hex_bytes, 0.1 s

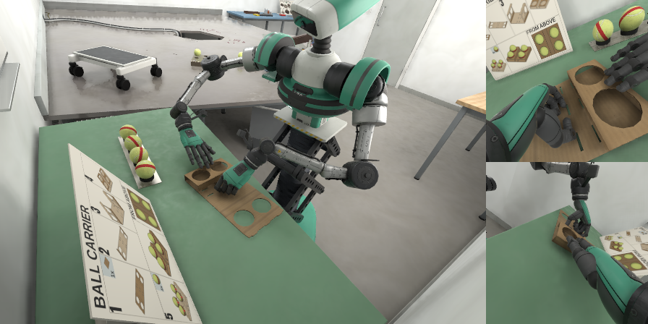R -120 622 805, 14 97 -22, 55 -26 -79, 29, tips 56 104 74, 27 144 96, 5 152 103, -17 143 100, -40 123 85. L 0 618 650, -20 96 17, 72 2 70, 12, tips 16 -28 102, 18 -67 105, 7 -43 72, -10 -40 65, -21 -40 58. Base. Camera 613, 6 60 80, 99 -10 0

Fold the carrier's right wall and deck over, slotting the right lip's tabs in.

800800800800800800BA08008008008008008008008008008017EA81C800800800800800800800800800D27800800800800800800800800800800800800800800800800800800
